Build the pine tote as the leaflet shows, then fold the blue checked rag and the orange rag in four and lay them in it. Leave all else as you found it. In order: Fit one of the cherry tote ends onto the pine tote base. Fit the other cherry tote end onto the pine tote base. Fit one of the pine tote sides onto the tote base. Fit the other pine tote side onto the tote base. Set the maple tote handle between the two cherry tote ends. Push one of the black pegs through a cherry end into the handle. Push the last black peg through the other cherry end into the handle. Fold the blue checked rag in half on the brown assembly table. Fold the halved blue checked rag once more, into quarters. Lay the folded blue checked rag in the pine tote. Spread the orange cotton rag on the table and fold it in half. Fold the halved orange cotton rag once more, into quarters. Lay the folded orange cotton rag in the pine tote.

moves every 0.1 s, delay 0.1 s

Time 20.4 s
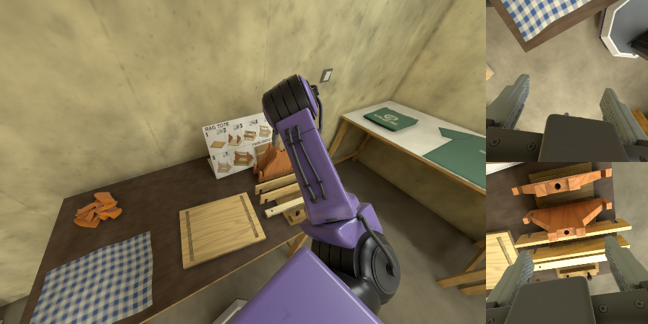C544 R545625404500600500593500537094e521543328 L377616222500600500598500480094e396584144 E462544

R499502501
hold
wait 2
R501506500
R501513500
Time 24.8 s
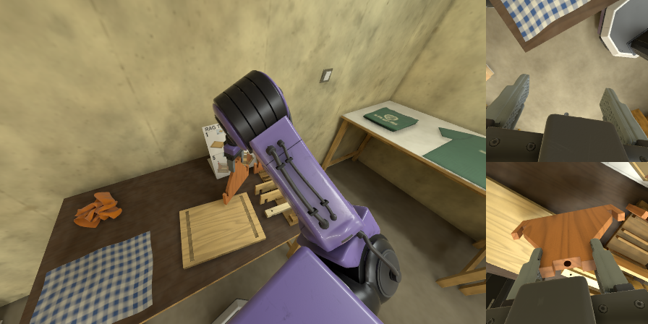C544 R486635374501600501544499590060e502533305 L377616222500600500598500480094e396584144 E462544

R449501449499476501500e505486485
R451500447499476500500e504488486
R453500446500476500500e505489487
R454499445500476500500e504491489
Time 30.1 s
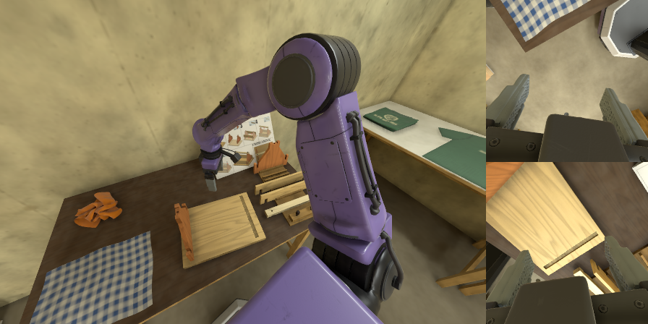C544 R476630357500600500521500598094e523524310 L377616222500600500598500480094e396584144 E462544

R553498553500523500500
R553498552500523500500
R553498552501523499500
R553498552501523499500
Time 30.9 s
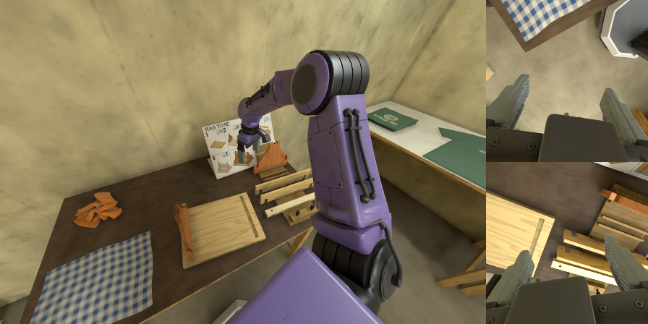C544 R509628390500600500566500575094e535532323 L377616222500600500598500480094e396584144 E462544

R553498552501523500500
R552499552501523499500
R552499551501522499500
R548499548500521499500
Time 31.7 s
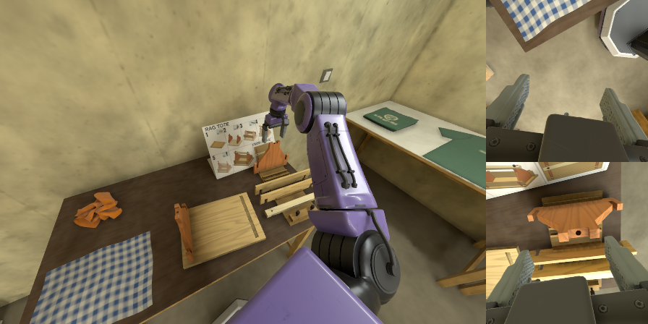C544 R537628418500600499592501540094e542552338 L377616222500600500598500480094e396584144 E462544

hold
R500501501
hold
hold
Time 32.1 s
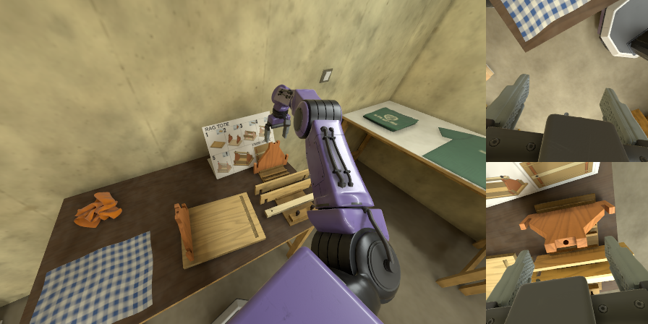C544 R540630421500600500593500537094e543556339 L377616222500600500598500480094e396584144 E462544

hold
R499507500
R499514500
R499525499
R499531500
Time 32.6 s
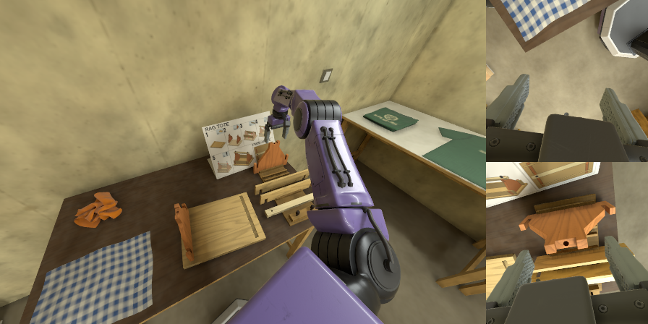C544 R539633421500600500593500537094e542558340 L377616222500600500598500480094e396584144 E462544

R500530500
R500525500
R501516500
hold
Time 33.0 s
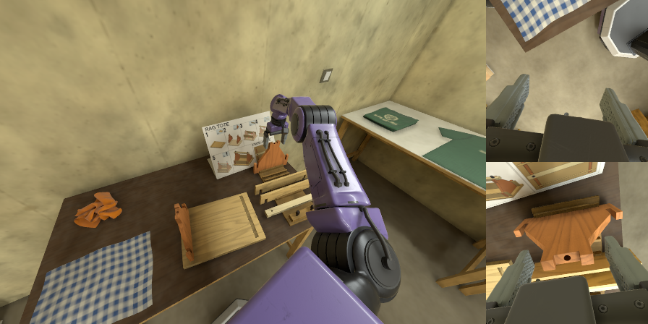C544 R539641421500600500593500537094e542561341 L377616222500600500598500480094e396584144 E462544

hold
R500500500500500500460
R500500500500500500460
R500500500500500500460
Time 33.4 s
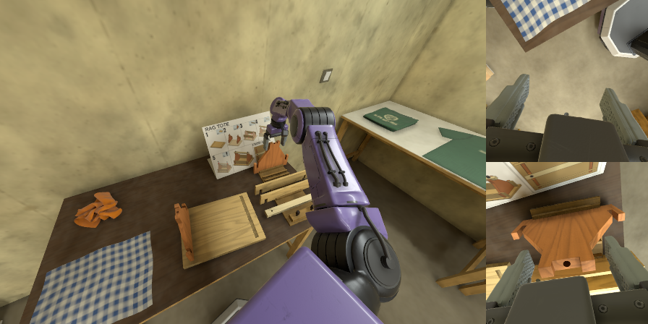C544 R539643421500600500593500537077e542562341 L377616222500600500598500480094e396584144 E462544

R500500500500501500460
R500500500500500500490
R500500500500500500490
R500500500500500500490
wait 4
R500492499
R498484497500498500500
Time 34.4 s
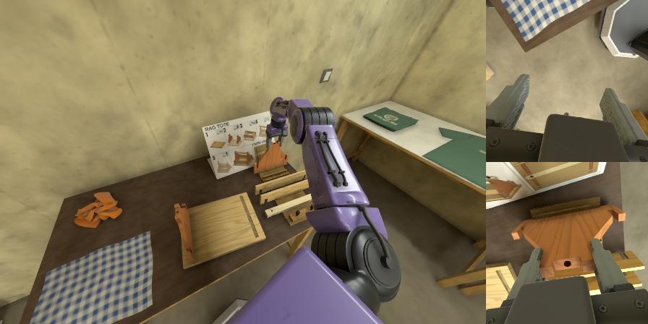C544 R539643421500600500593500537060e542562341 L377616222500600500598500480094e396584144 E462544

R490478491500493500500
R481476482500487500500
R473477473500481500500
R468477467499476500500
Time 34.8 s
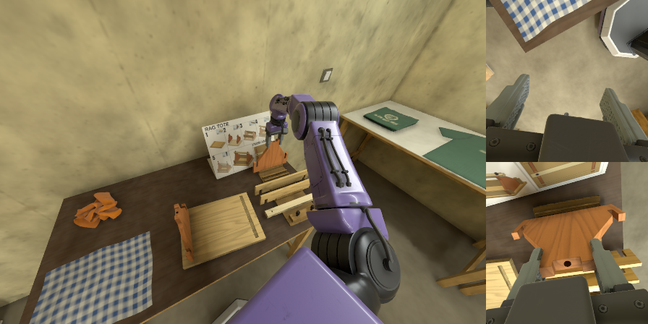C544 R536637418500600500590500544060e541553337 L377615222500600500598500480094e395584144 E462544

R466479465500475500500
R466482464499474500500
R467484464500474500500
R469487464499474500500
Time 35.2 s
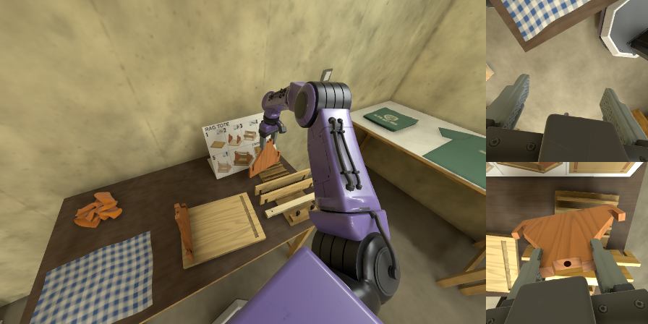C544 R527632409500600500578500563060e540543333 L377616222500600500598500480094e396584144 E462544

R471489463500474500500
R473491462499474500500
R474494462500474501500
R476497461499474500500
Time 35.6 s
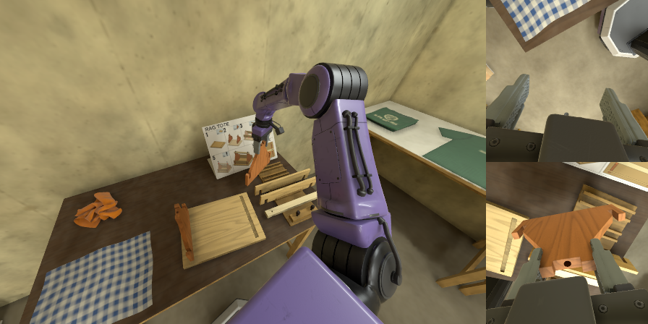C544 R517628396500600500554500584060e539533324 L377616222500600500598500480094e396584144 E462544

R478501459499474500500
R479502457499474500500
R481505452499474500500
R482507446500474500500
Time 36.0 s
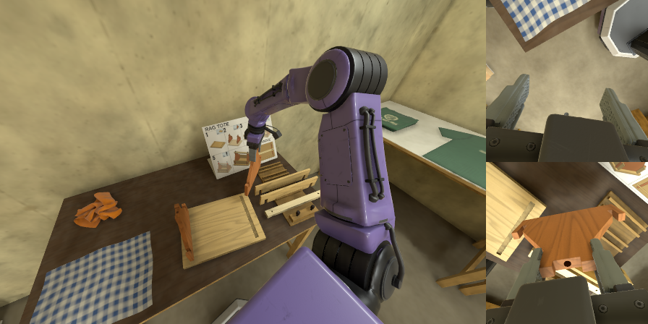C544 R511629385500600500531500595060e539529320 L377616222500600500598500480094e396584144 E462544

R486509441500474500500
R488511438499474500500
R492511438499474500500
R495512440499475500500
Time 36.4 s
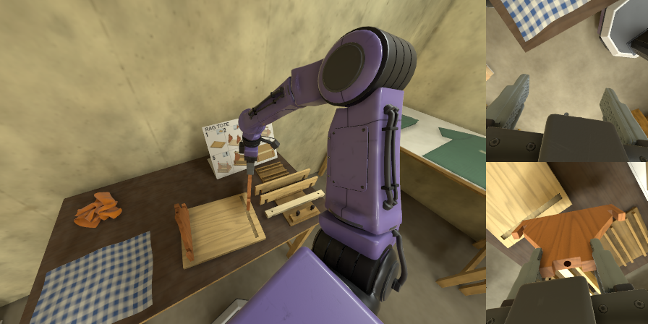C544 R505632365500600500500500600060e542522312 L377616222500600500598500480094e396584144 E462544

R497511446499476500500
R498510452499479500500
R499508464499484500500
R500508475499489500500
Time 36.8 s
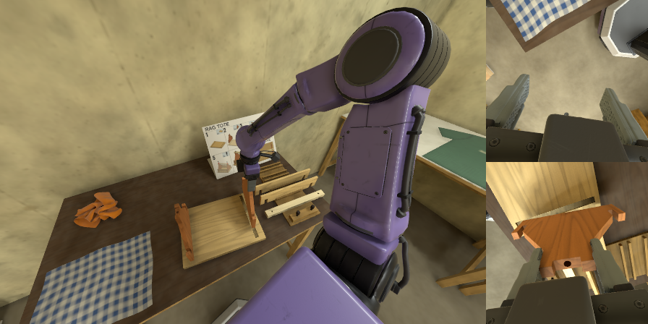C544 R504636349500600500474500597060e544519307 L377616222500600500598500480094e396584144 E462544

R500505485499493500500
R500503493
hold
R500500500500500500500
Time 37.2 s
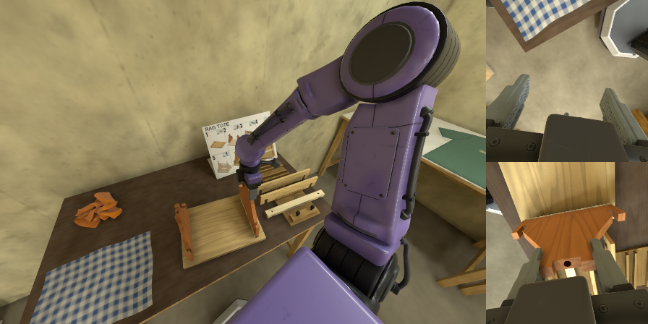C544 R504637344500600499467501594060e544519307 L377616222500600500598500480094e396584144 E462544

hold
R500499500
R501500499502500500500
R502503498504500501500
R503506497504500502500
